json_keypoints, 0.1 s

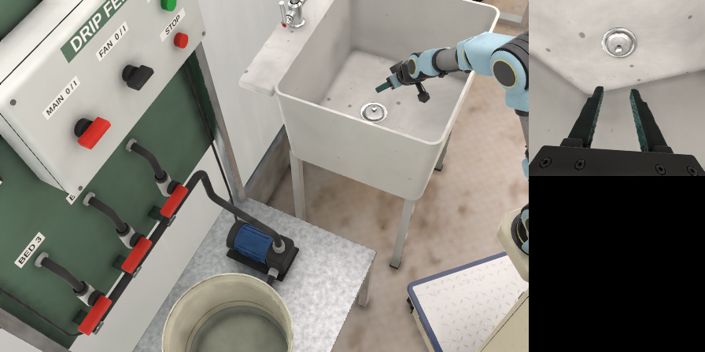R 320 -729 725, 15 -54 -83, 97 26 0, 40. Camera 862 289 2009, -6 -54 -84, -95 28 -11
{"arm": {"points": [301.9, -664.3, 823.9, 291.2, -737.3, 724.7, 348.6, -721.7, 724.9]}}

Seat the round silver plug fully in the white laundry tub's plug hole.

{"done": true}
